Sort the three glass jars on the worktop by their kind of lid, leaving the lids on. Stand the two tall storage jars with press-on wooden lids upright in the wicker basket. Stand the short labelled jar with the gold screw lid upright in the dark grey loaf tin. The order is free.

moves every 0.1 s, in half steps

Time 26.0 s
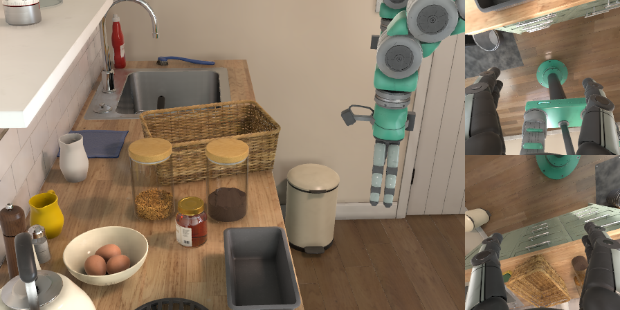C527 R596614574500600500477500403126t500425646i512574647m488574647e656535556 L571621476500600500523500597126t500575645i512426647m488426647e631541460

hold
R487504496497512505500
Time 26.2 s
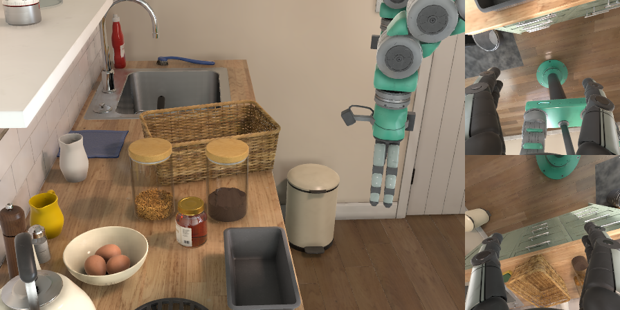C527 R596614574500600500477500403126t500425646i512574647m488574647e656535556 L571621476500600500523500597126t500575645i512426647m488426647e631541460

R466510489494532511500
R445518482488552516500
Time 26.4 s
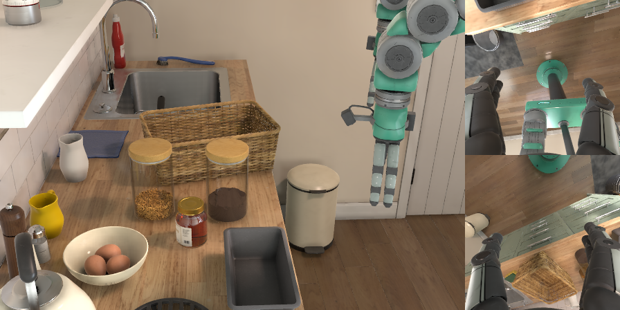C527 R591615572494600497462495408126t500425646i512574647m488574647e655536556 L571620476500600500523500597126t500575645i512426647m488426647e631541460

R428522477481568519500
R419524476475576522500
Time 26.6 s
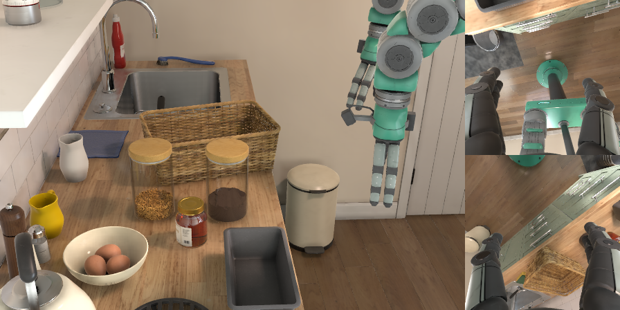C527 R582618569486599492439485422126t500425646i512574647m488574647e652537556 L571620476500600500523500597126t500575645i512426647m488426647e631541460

R417526474471578523500
R415524472467578521500
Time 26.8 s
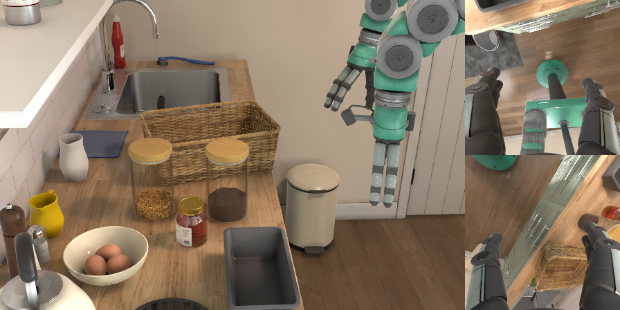C527 R573621566475596487421472446126t500425646i512574647m488574647e650539557 L571620476500600500523500597126t500575645i512426647m488426647e631541460

R415522472462578518500
R415524474460576516500
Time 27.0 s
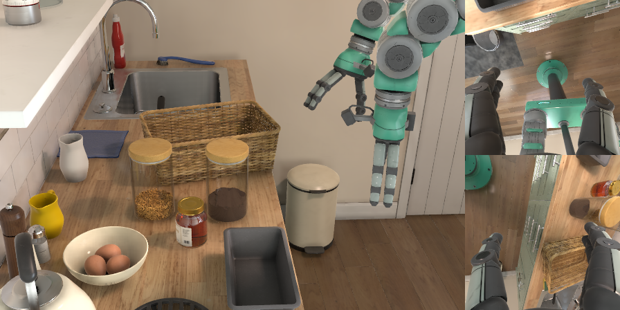C527 R563623563465592482411462475126t500425646i512574647m488574647e646542558 L571620476500600500523500597126t500575645i512426647m488426647e631541460

R415526474456574515500
R417524472451570513500e469528509
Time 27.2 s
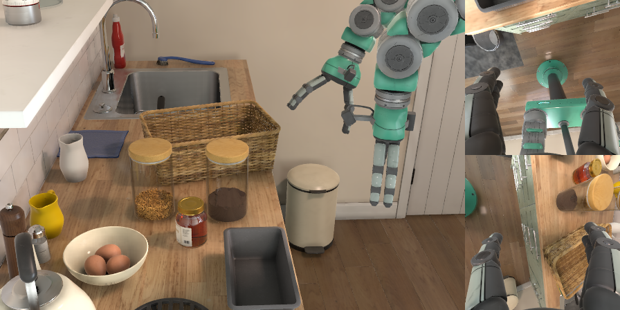C527 R553626560456587477410456508126t500425646i512574647m488574647e643545559 L571620476500600500523500597126t500575645i512426647m488426647e631541460

R415524472447568510500
R415526474445566508500
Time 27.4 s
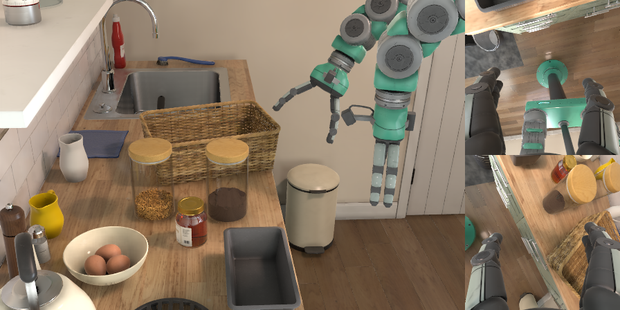C527 R543629558447580473418458538126t500425646i512574647m488574647e638548560 L571620476500600500523500597126t500575645i512426647m488426647e631541460

R415526472440564507500
R417526472438560505500
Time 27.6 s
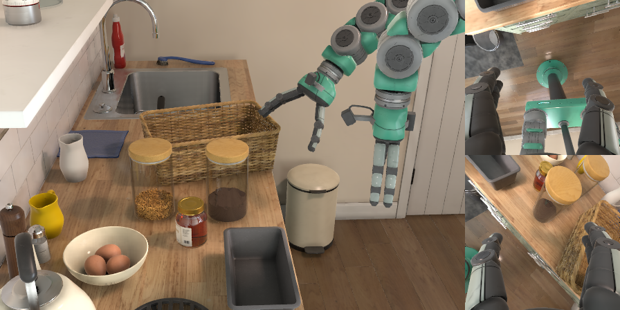C527 R534631555438572469431469565126t500425646i512574647m488574647e634552563 L571620476500600500523500597126t500575645i512426647m488426647e631541460

R419524474436554504500
R430522476444546502500
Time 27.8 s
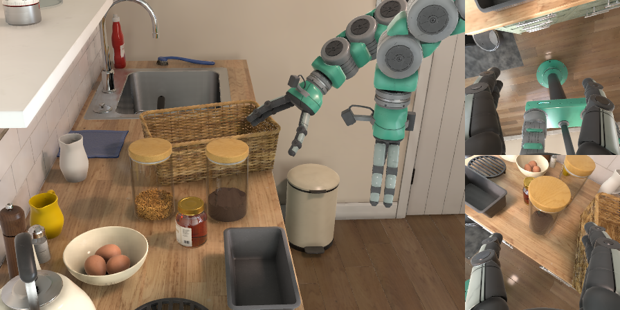C527 R525634552432564465445486582126t500425646i512574647m488574647e628557568 L571620476500600500523500597126t500575645i512426647m488426647e631541460

R447516482456534503500
R466510489472520502500
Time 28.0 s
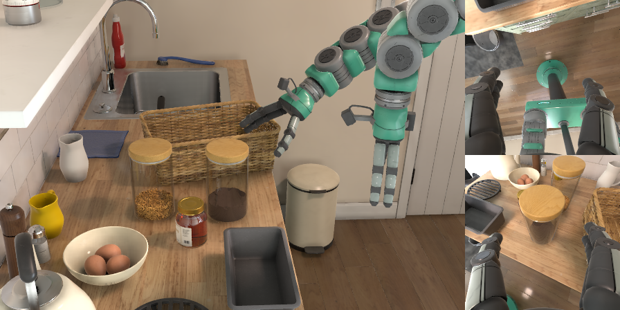C527 R520635550428559464454498589126t500425646i512574647m488574647e625561572 L571620476500600500523500597126t500575645i512426647m488426647e631541460

R487506494
hold
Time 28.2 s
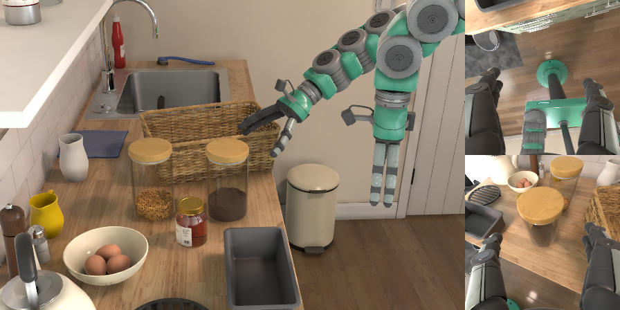C527 R519636550427558464456500590126t500425646i512574647m488574647e624563573 L571620476500600500523500597126t500575645i512426647m488426647e631541460

R500500500500502502500
hold
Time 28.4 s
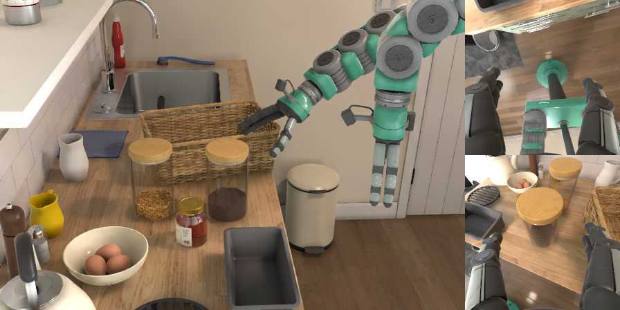C527 R519636550426557465457500590126t500425646i512574647m488574647e624563574 L571620476500600500523500597126t500575645i512426647m488426647e631541460

R502500498
R491506493t500505500i500495500m500495500
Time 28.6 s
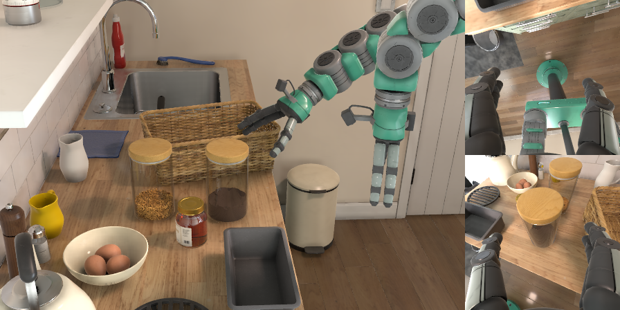C527 R519636550426557465457500590126t500425646i512574647m488574647e624563574 L571620476500600500523500597126t500575645i512426647m488426647e631541460

R476518486
R460532478t500505500i500496500m500496500
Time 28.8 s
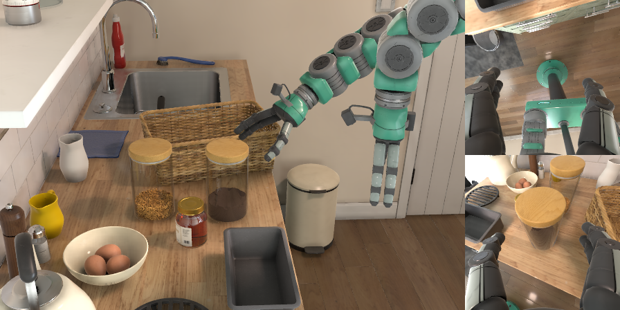C527 R516638549426557464457500590123t500429646i512570647m488570647e621564573 L571620476500600500523500597126t500575645i512426647m488426647e631541460

R447540472t500504500i500496500m500496500
R443540470t500504501i500497501m500497501
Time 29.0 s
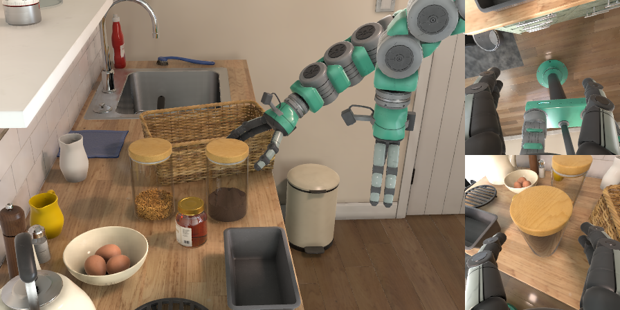C527 R509643545427558464456500590118t500432646i512567647m488567647e615568571 L571620476500600500523500597126t500575645i512426647m488426647e631541460

R447540474t500518504i500485503m500485503
R457532480t500501500i500499500m500499500
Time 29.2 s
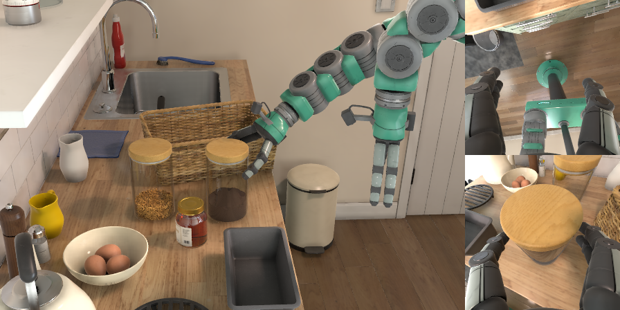C527 R504648542427558464456500590103t500440648i512561649m488561649e609572569 L571620476500600500523500597126t500575645i512426647m488426647e631541460

R467526485t500513502i500489502m500489502
R480516491t500492497i500506498m500506498
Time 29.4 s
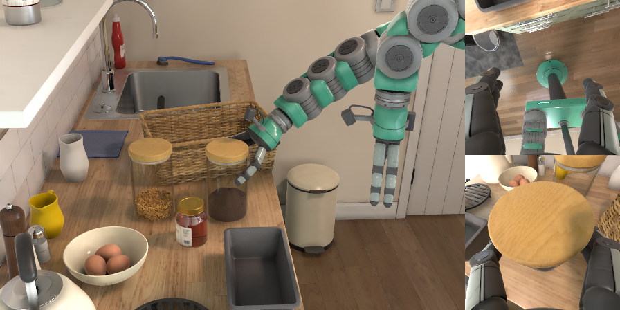C527 R501651540427558464456500590099t500442648i512559649m488559649e605575568 L571620476500600500523500597126t500575645i512426647m488426647e631541460

hold
hold
